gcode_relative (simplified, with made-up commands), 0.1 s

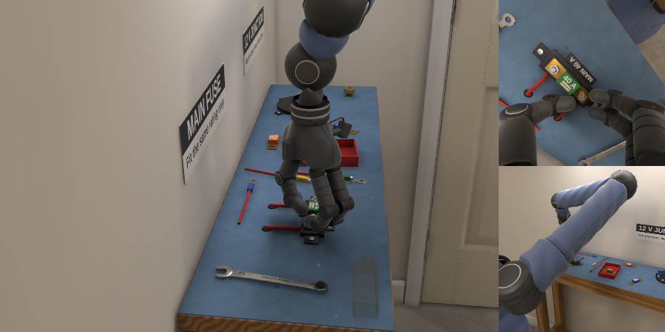R 705 37 24, 0 1 -100, -70 71 1, 19, tips 0 -21 158, 15 21 160, -15 20 160. Camera 617 902 550, 19 -88 -44, -98 -19 -3

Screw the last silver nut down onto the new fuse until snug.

G91 G1 X-0.3 Y-2.7 Z4.1 A0.5 B0.0 C5.0 S20.1
M100 (thumb) 0.0 -1.9 0.2
